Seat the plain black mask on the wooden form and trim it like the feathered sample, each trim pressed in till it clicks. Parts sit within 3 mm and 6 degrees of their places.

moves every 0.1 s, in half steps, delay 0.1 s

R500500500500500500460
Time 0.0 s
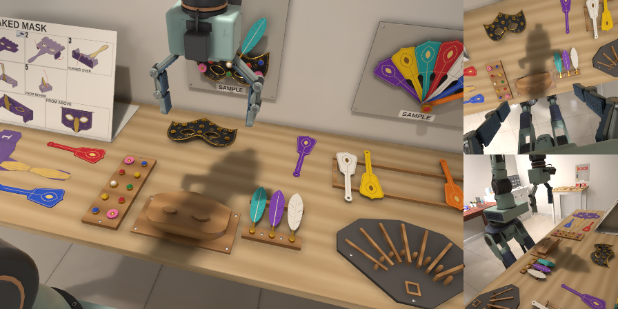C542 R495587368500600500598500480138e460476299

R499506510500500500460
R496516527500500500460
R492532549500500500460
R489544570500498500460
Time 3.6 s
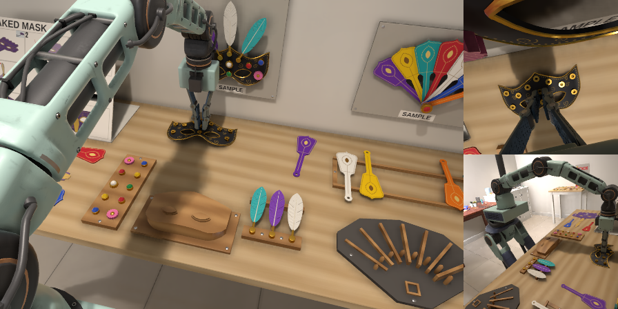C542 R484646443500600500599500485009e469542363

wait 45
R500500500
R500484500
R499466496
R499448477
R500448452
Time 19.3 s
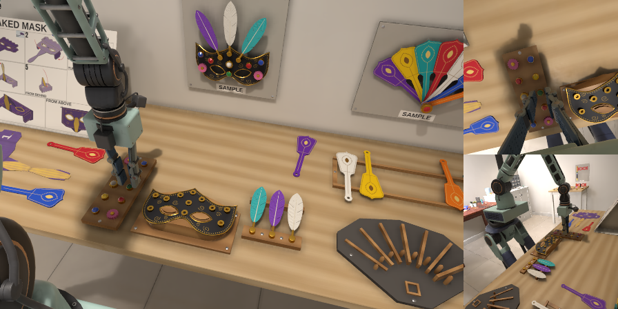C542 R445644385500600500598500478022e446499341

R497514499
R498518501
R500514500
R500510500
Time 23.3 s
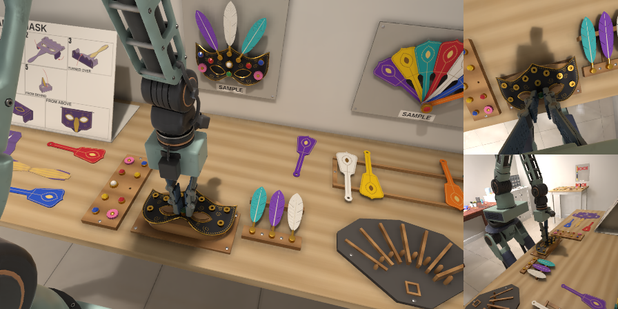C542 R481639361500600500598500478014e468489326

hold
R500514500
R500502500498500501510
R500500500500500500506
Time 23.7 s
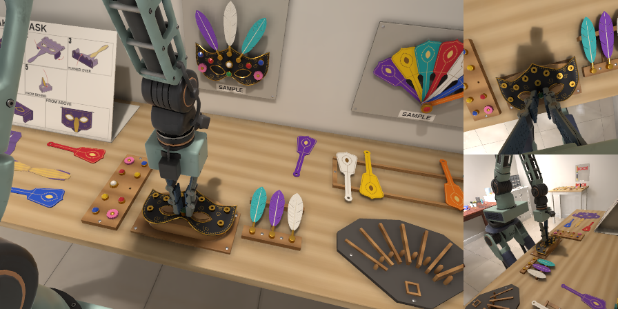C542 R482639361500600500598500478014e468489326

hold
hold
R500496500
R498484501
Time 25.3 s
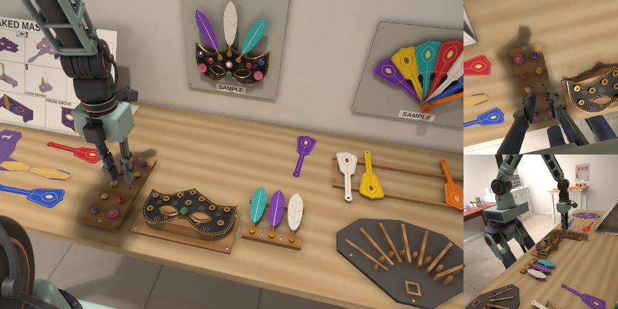C542 R440640384500600500598500478027e444495337

R474524515
R492514506
R498504501
hold
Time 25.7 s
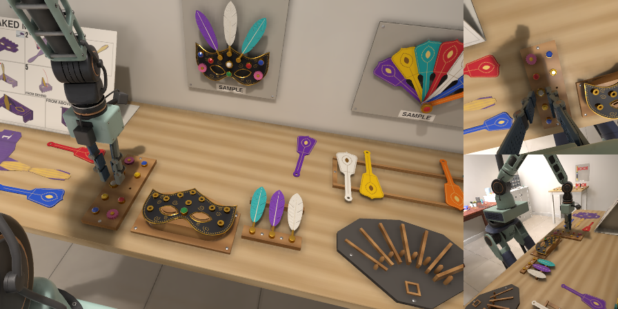C542 R435644388500600500598500478027e440500341

hold
R500508500
R499516498
R499518498
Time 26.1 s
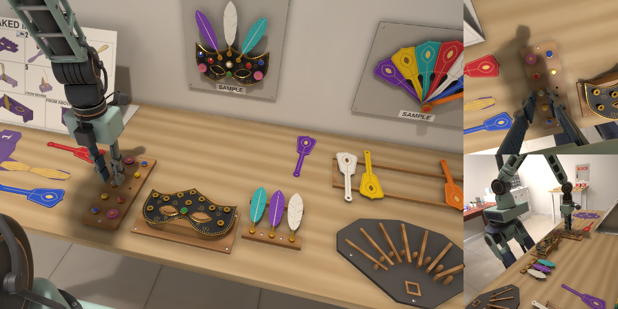C542 R435645387500600500598500478027e440500342

R500516500
R500510500
hold
hold
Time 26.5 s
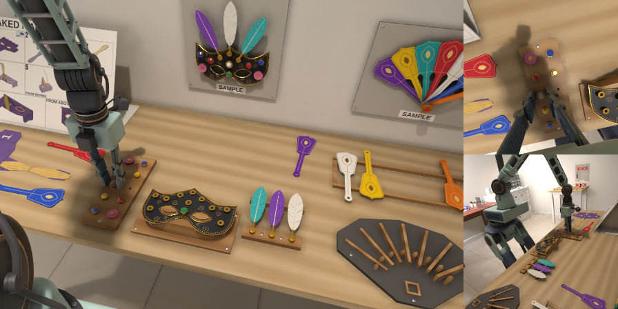C542 R435648387500600500598500478027e440502344

R500500500500500500473
hold
hold
hold
hold
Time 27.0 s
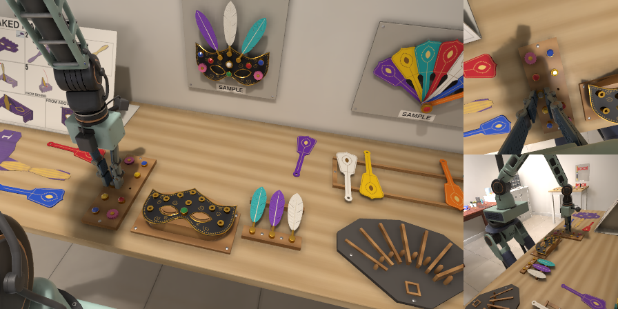C542 R434648387500600500598500478019e440502344

hold
R500498500
R500484500
R506468498
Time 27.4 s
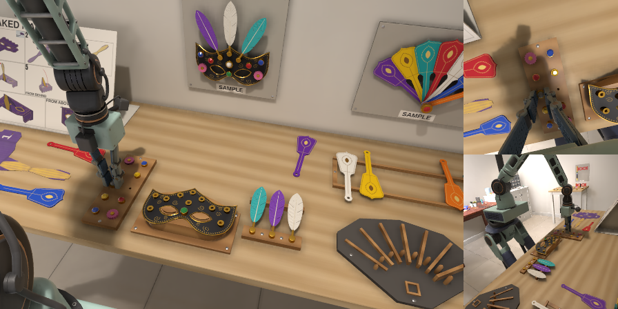C542 R434648387500600500598500478018e440502343

R528454488
R552450477
R571454470
R583462466
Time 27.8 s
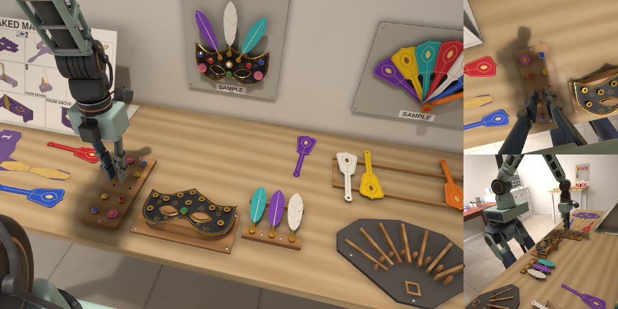C542 R440639385500600501598500478018e444495337

R591476464
R594490461
R594498461
R592500461
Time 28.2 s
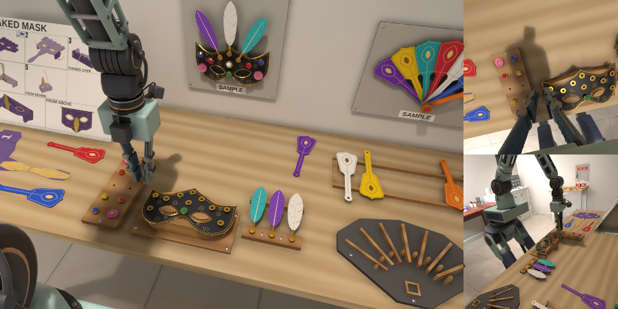C542 R460634377500600501598501478018e455489330

R587502464
R580502469
R557508477
R532514486
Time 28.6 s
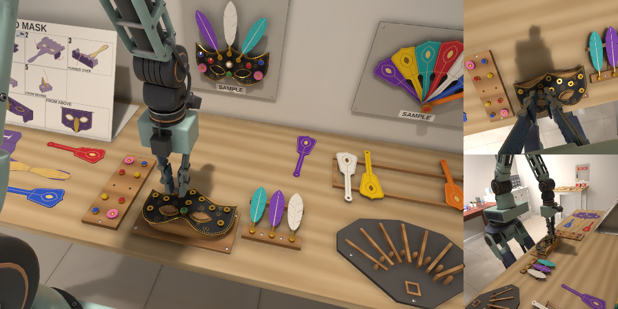C542 R479634369500600500598501478018e465488326

R511512495
hold
hold
R500500500
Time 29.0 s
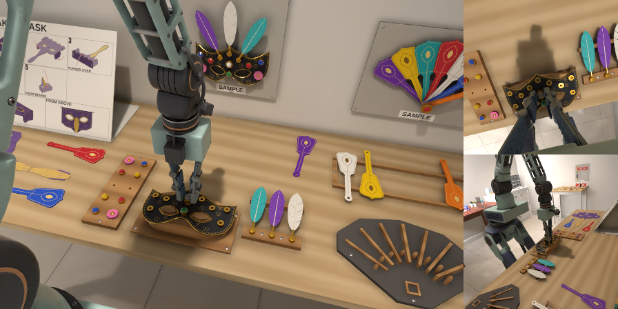C542 R483636367500600500598500478018e468489327

hold
R500504500
R500510500
R501512502
R500512500
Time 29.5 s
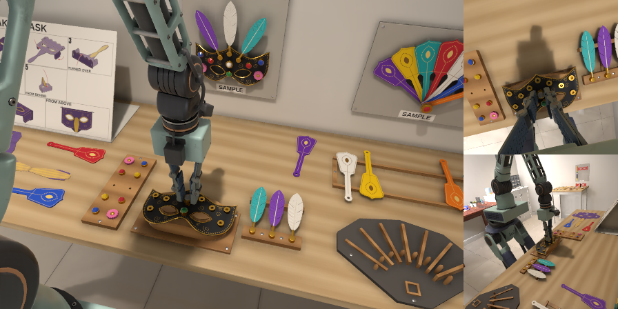C542 R483636367500600500598500478018e468490327

R500516500
R500518500
R500522500
R500526500
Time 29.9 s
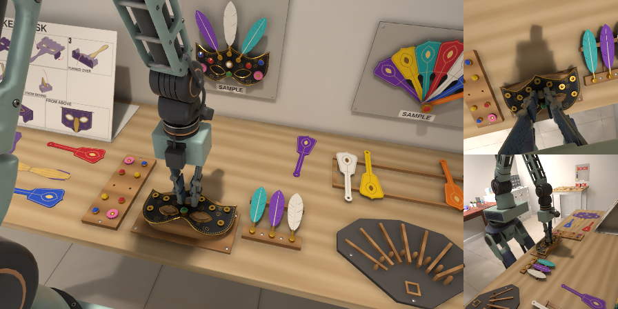C542 R483639367500600500598500478018e469491329

R500528500
hold
R500528500498500501500
hold
hold
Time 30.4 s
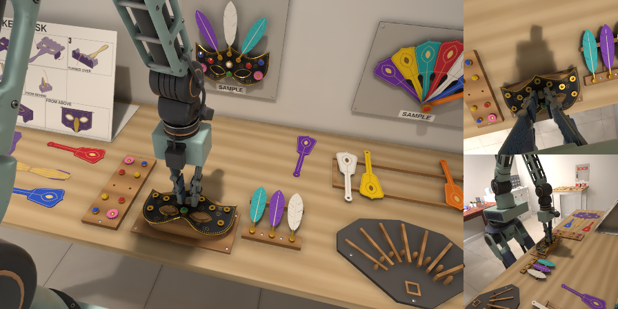C542 R483639367500600500598500478018e469491329

R500514500
R500502500500500500510
R500500500500500500507
hold
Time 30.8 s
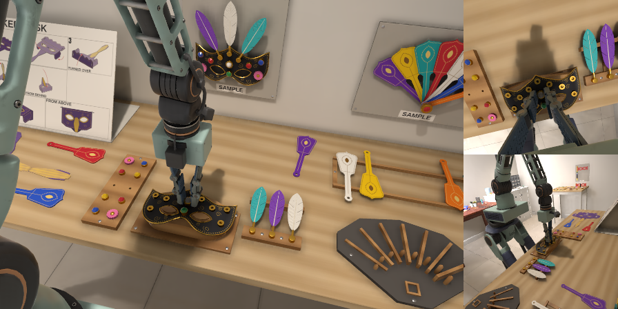C542 R483639367500600500598500478019e469491328

hold
R500496500
R500484500
R506474498500500500497
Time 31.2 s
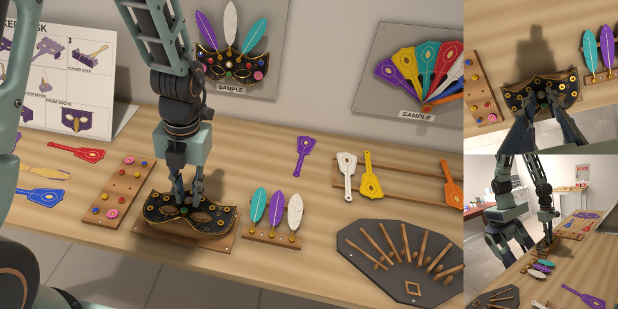C542 R483638367500600500598500478025e469491328

R531476489
R560484482
R582494475
R591502471
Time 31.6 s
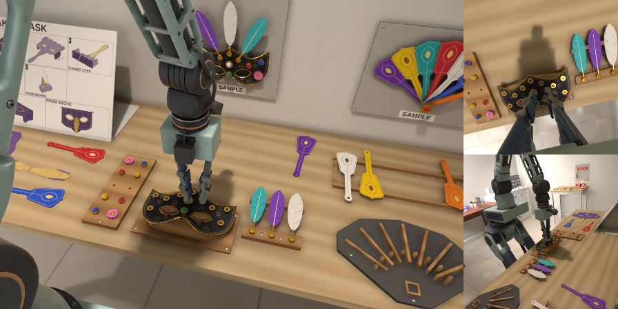C542 R487634366500600500598500478022e471488324

R591506471
R588512470
R576528474
R559544480
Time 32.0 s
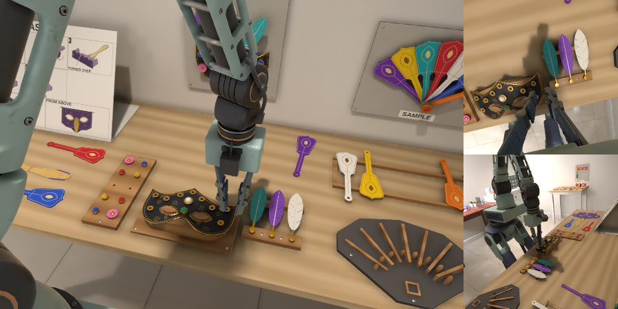C542 R509635359499600500598501478022e482491321

R538544489
R517532496
R504516499
hold
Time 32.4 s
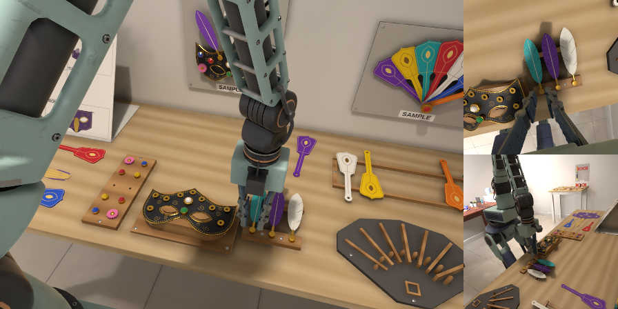C542 R518643356499600500598501478022e491497323

R500500500
hold
R500502500
R500508500
R501516497
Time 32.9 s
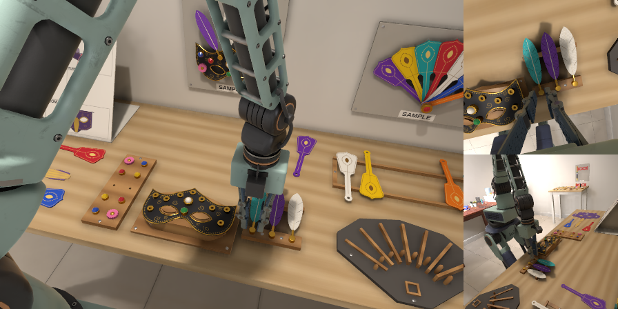C542 R518644356500600500598500478022e491497324

R501518497
R502516499
R500510500
R500506500
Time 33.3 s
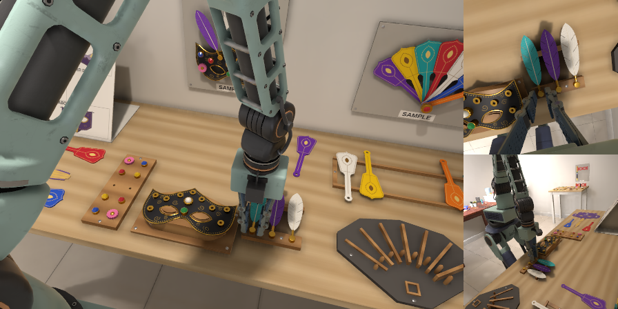C542 R518647355500600500598500478022e492499325

hold
hold
R500500500500500500478
hold
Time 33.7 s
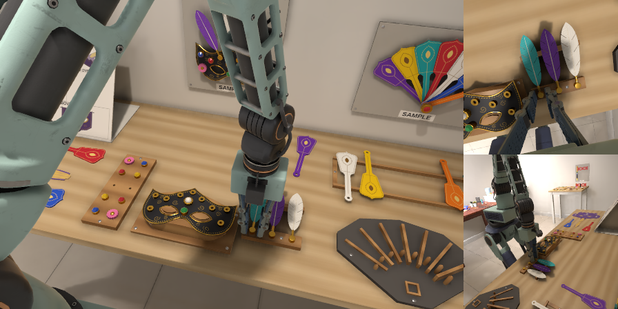C542 R519648355500600500598500478022e493500325

hold
hold
hold
hold
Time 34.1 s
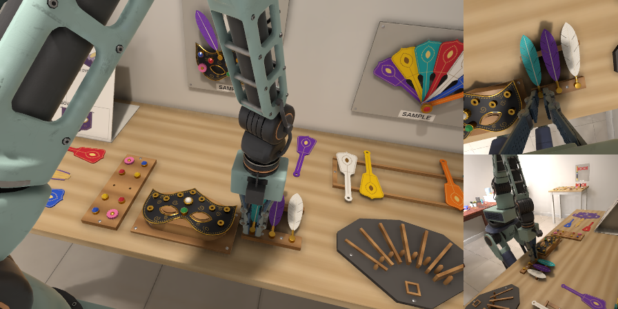C542 R519648355500600500598500478013e493500325

R500496500
R500484500
R498468501500502500500
R489446505500510500500
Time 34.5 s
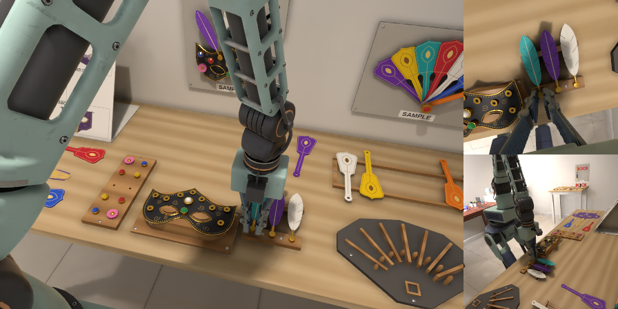C542 R518646355500600500598500478012e492499325

R478434510498520501500
R458442523498528501500
R440464533500534500500
R427486539500534500500
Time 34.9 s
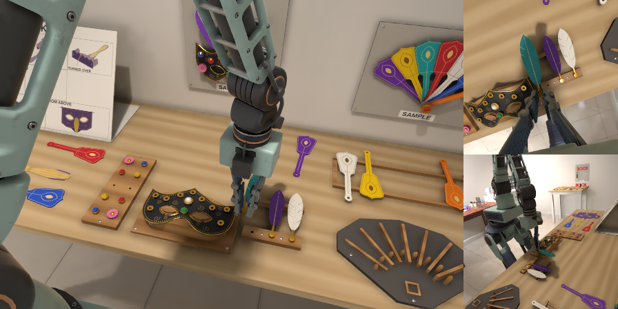C542 R512634359500600500593500462012e483491321

R423496539500534500500
R423502539500534500500
R429504535500530500500
R453512524500520500500
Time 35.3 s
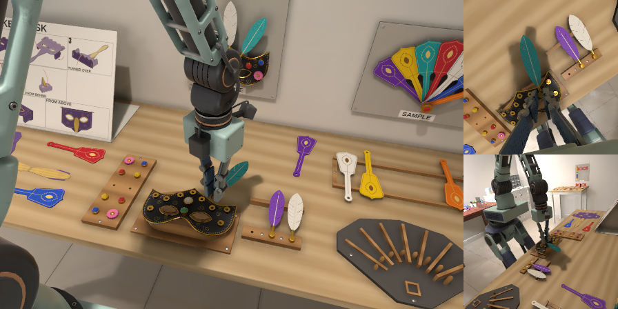C542 R497633366500600500582500442012e471489325

R476518514501510502500
R492514506
hold
hold
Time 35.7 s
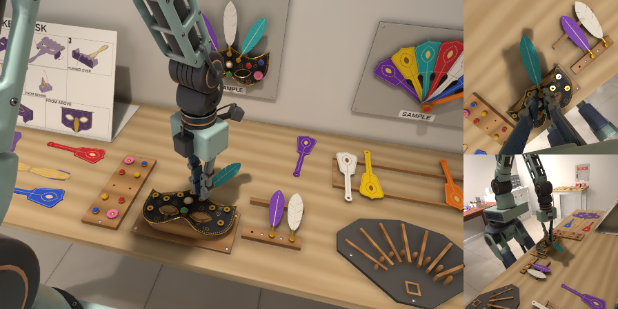C542 R490635370500600500576501435012e468491329

hold
R500506500
R499512498499500498500
R500514500
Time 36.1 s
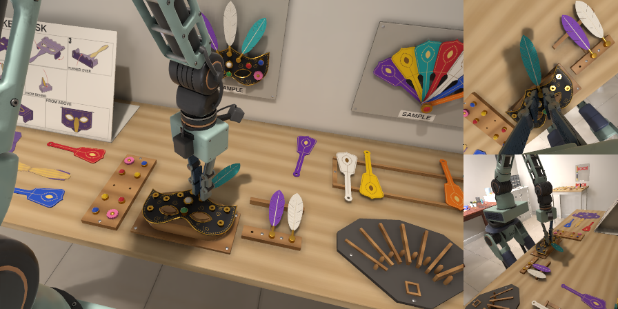C542 R490636370500600500576500435012e468491329

R500514500
R500516500
R500518500
R500524500
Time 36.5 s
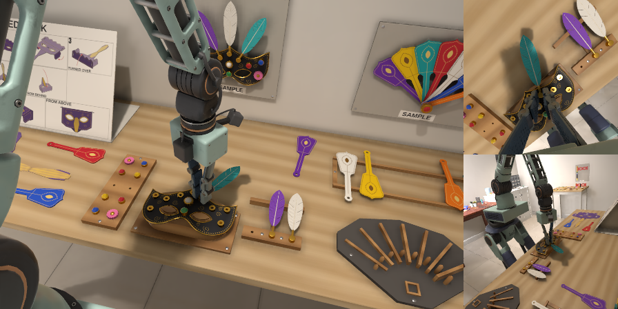C542 R490638370500600500576500435012e468493331

R500528500
R500528500
hold
R500528500498500501500
hold
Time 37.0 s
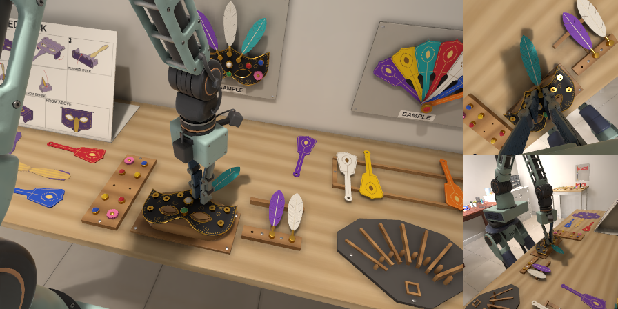C542 R490639370500600500576500435012e469493332

hold
R499514498
R500502500500500500510
R499500498500500500506
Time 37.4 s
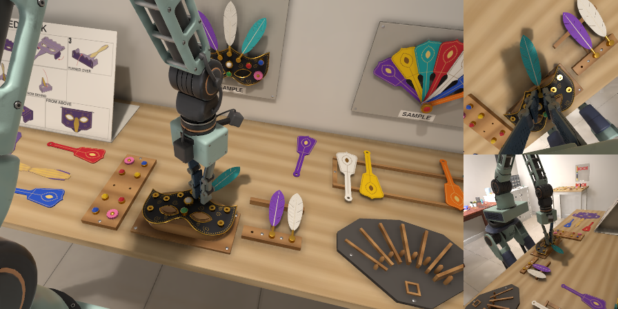C542 R490639370500600500576500435012e469493331

hold
R500498500
R501496502
R500484500
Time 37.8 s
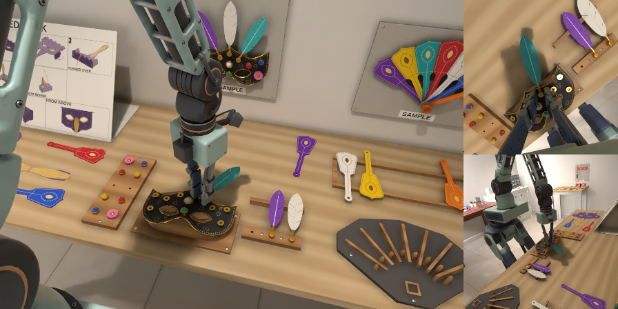C542 R490639370500600500576500435018e468493331

R505472497500498500503
R533474485500488500500
R566488473500478500500
R587498464498472501500
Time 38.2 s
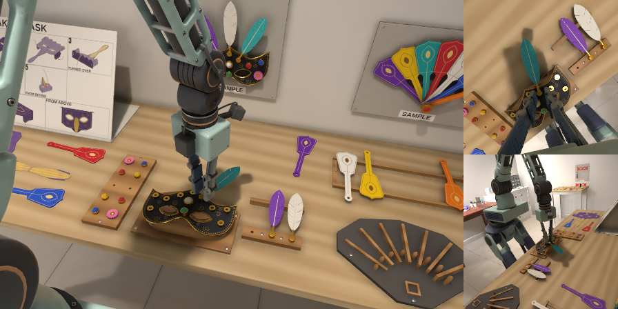C542 R493634368500600500578500438021e469490328

R592504461500468500500
R592516461500466500500
R589526460500466500500
R585532465500468500500
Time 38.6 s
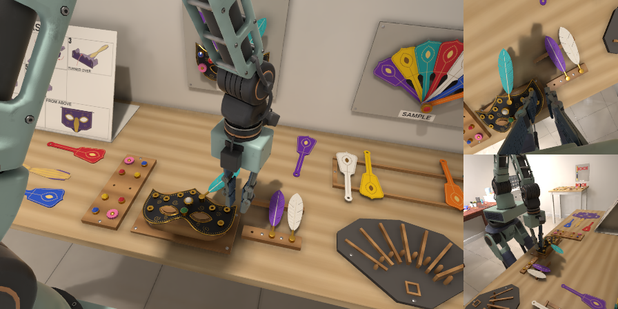C542 R512635360500600500590500457021e482492323

R574534467500472500500
R549530480500482500500
R527526490501490497500
R509514496501496497500
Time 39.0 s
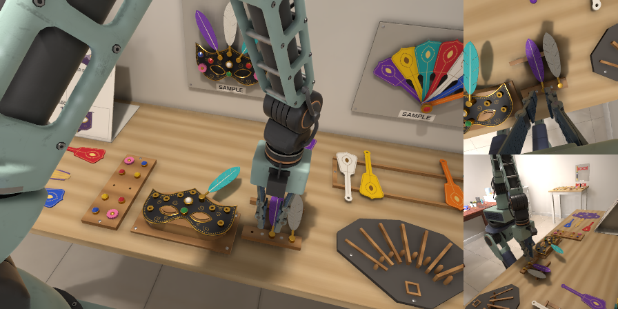C542 R528642353499600499597501476021e495498321

hold
R500500500
hold
R500502500
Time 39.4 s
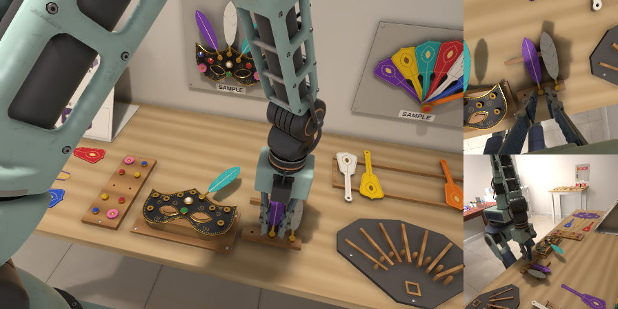C542 R529644353500600500598500478021e496499321

R500508500
R500516500
R501520502
R500516500
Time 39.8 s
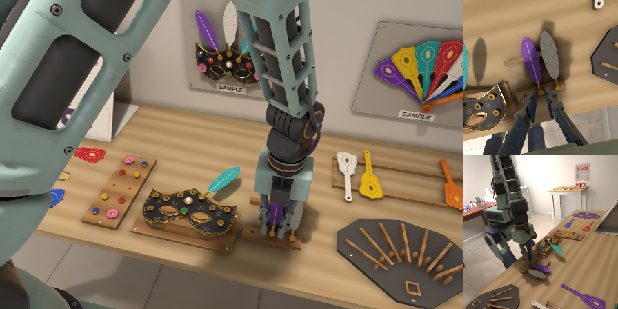C542 R529646353500600500597500478021e497500322

R500510500
R500504500
hold
R500500500500500500479
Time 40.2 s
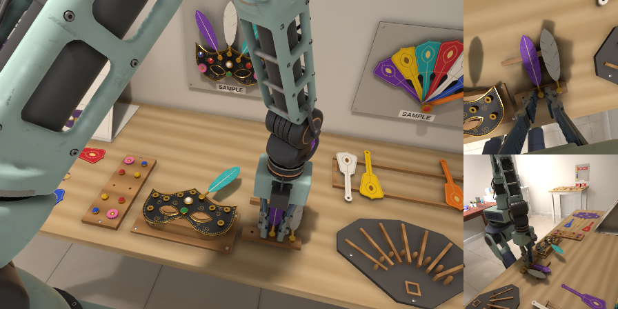C542 R529648353500600500597500478021e498502323

hold
hold
hold
hold
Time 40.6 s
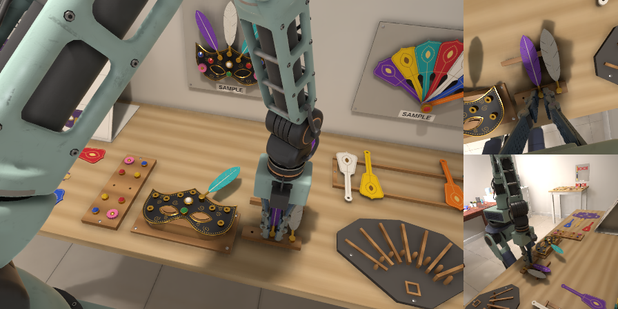C542 R529648353500600500597500478013e498502323

hold
R500498500
R500484500
R494464502500498500500
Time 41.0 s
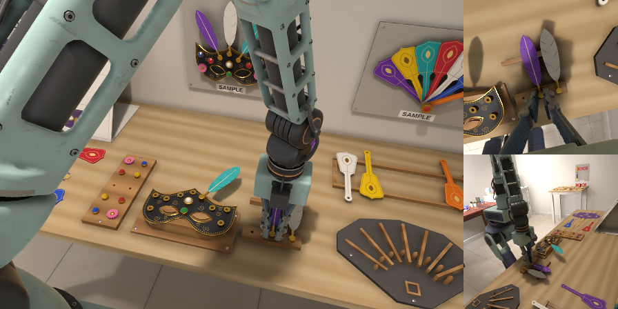C542 R529648353500600500597500478012e498502323

R473446510500490500500
R447440521500482500500
R425448528500478500500
R411462532498476501500
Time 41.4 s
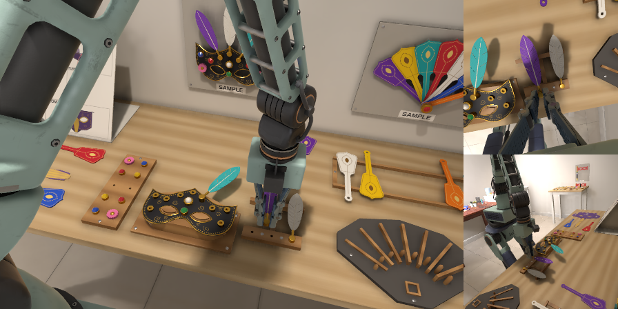C542 R523638355501600500599499485012e491494319

R406482536498474501500
R403496538499474503500
R400502537501472502500
R398502539500472500500
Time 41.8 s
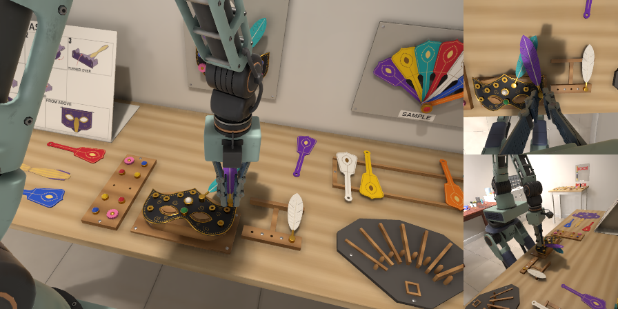C542 R503633363500600500600500504012e480489321

R402502536500474500500
R414504533501478502500
R443512523501486502500
R470518513501492502500
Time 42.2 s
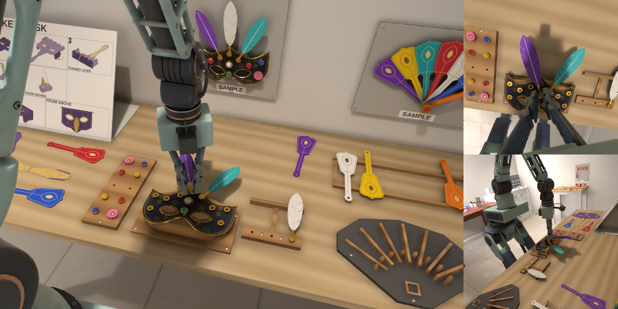C542 R482633371501600500597499523012e470489325

R489514505
hold
R500500500
hold
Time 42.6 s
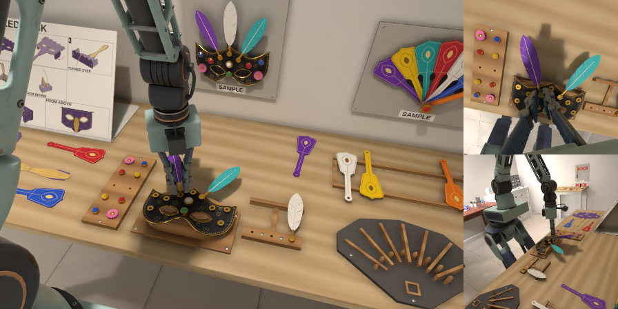C542 R478636373500600500596500526012e470491328

hold
R498506501
R498512501
R498514501
R500512500
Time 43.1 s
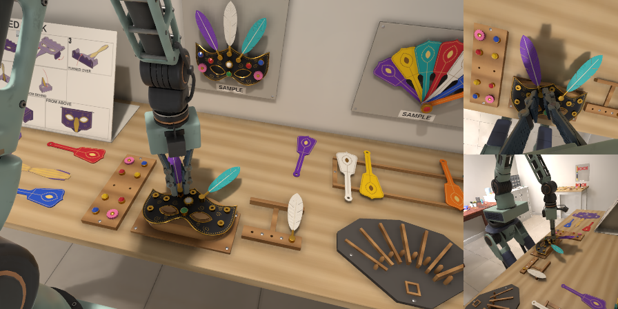C542 R478637373500600500596500526012e470491329

R500514500
R500518500
R500524500
R500528500
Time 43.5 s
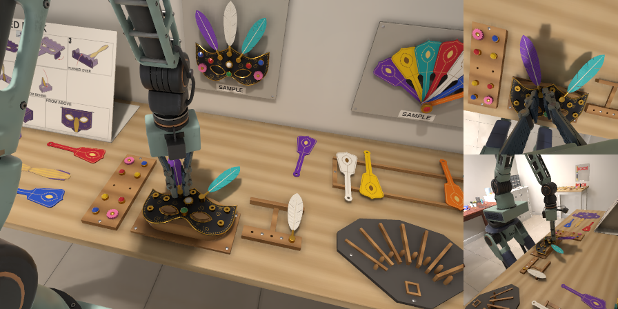C542 R478639373500600500596500526012e470492330

R500528500
hold
hold
R500514500
R500504500498502501510
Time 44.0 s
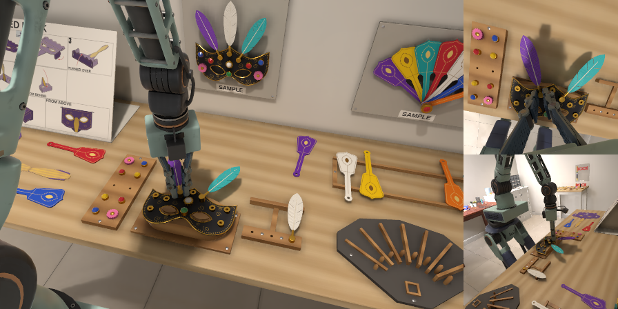C542 R478639373500600501596500526012e470493330

R500500500498502501506
hold
hold
R500496500
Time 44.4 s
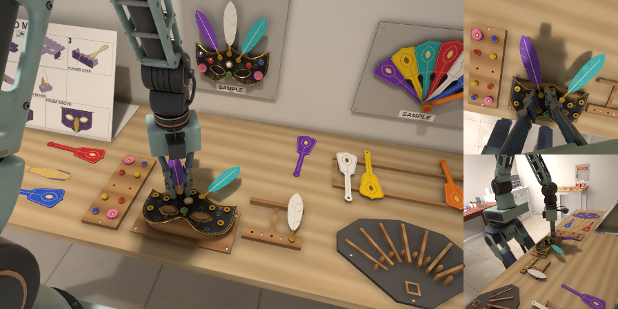C542 R478639373500600500597500526018e470492330

R500484500
R508472497500500500503
R536474488500506500500
R567486477500514500500
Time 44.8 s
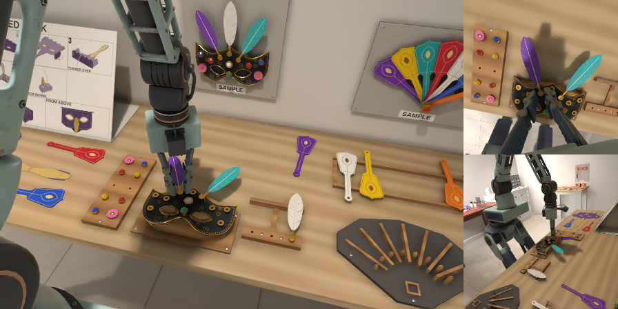C542 R478635373500600500597500526021e470491328

R588496470500520500500
R594502469500522500500
R597504469500522500500
R599506468499522498500
